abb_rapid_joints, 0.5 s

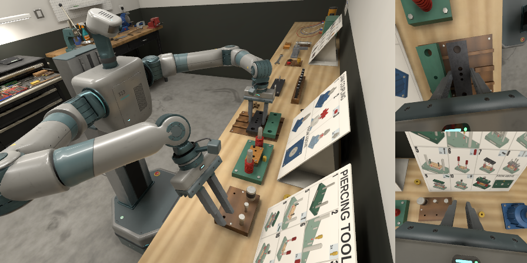R joints 112 54 -103 107 -103 77 64, 695 -348 129, 49 -8 -87, -17 -98 0, 28. L joints 89 42 -83 96 -90 96 -37, 640 249 23, 0 0 -100, -100 1 0, 54. Torso joints 595. Base. Camera 815 -636 629, -41 70 -59, 89 44 -10
T_ROB_R: MoveAbsJ [111.7,54.3,-103.0,107.0,-103.4,76.9,64.3], vmax, fine, tool0;
T_ROB_R: g_MoveTo 28.5;
T_ROB_L: MoveAbsJ [89.3,41.6,-83.2,95.5,-90.1,96.4,-36.9], vmax, fine, tool0;
T_ROB_L: g_MoveTo 53.9;
Set_torso [595.4];
Set_base [0.0,0.0,0.0];

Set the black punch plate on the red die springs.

T_ROB_R: MoveAbsJ [111.7,54.4,-103.0,107.2,-103.4,76.9,64.4], vmax, fine, tool0;
T_ROB_L: MoveAbsJ [97.3,33.1,-81.3,94.3,-83.0,102.3,-28.5], vmax, fine, tool0;
T_ROB_L: g_MoveTo 43.9;
Set_torso [596.3];
Set_base [0.0,0.1,0.0];
